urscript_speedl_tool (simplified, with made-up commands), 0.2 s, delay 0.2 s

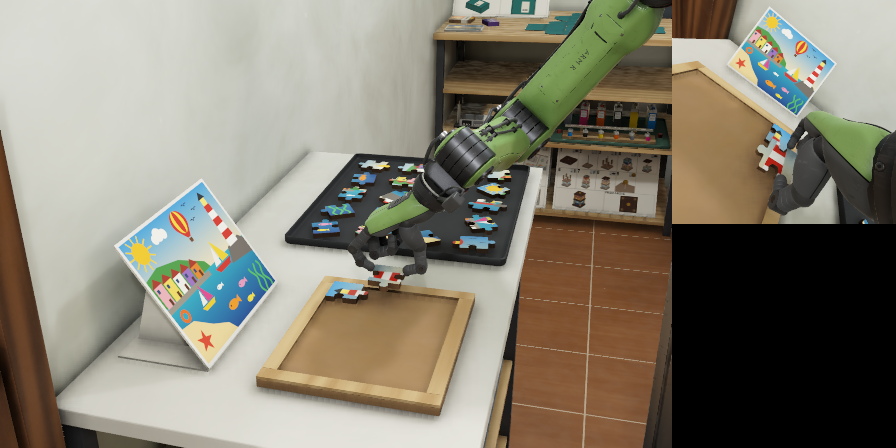R 64 571 1097, -2 100 2, -96 -2 28, 28, tips 16 18 107, 16 76 108, 6 45 63, -10 43 56. Base. Camera 623, -1 40 91, 100 3 0

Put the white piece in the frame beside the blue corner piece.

speedl(in_tool([0.002, 0.009, -0.001, 0.00, 0.03, 0.02]), a=5)
rq_move(221)
set_thumb([0.000, 0.000, 0.000])
set_index([0.000, 0.000, 0.000])
set_middle([0.000, 0.000, 0.000])
set_ring([0.000, 0.000, 0.000])
set_base([0.000, 0.000, 0.00])
